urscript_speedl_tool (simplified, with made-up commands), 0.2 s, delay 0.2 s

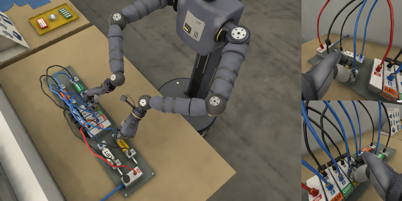R -294 1084 628, -24 80 -55, -94 -6 33, 1, tips 15 36 124, 17 59 126, 6 44 67, -10 42 58, -22 41 53. L -150 1093 489, -60 80 3, 12 6 99, 3, tips 15 -35 124, 16 -60 126, 6 -46 62, -10 -43 56, -22 -41 50. Base. Camera 1155, 1 85 53, 100 -2 0

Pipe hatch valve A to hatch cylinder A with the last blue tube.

right: speedl(in_tool([0.005, 0.002, -0.038, 0.00, 0.00, 0.00]), a=5)
right: rq_move(210)
right: set_thumb([-0.001, 0.008, 0.003])
right: set_index([0.000, 0.011, -0.001])
right: set_middle([0.001, -0.002, 0.010])
right: set_ring([0.001, 0.000, 0.005])
right: set_little([0.000, 0.000, 0.000])
left: speedl(in_tool([0.004, -0.003, -0.036, 0.00, 0.00, 0.00]), a=5)
left: rq_move(212)
left: set_thumb([-0.004, 0.042, 0.000])
left: set_index([-0.005, -0.023, 0.000])
left: set_middle([0.000, 0.000, 0.020])
left: set_ring([0.001, 0.006, 0.021])
left: set_little([0.002, 0.010, 0.023])
set_base([0.000, 0.000, 0.00])
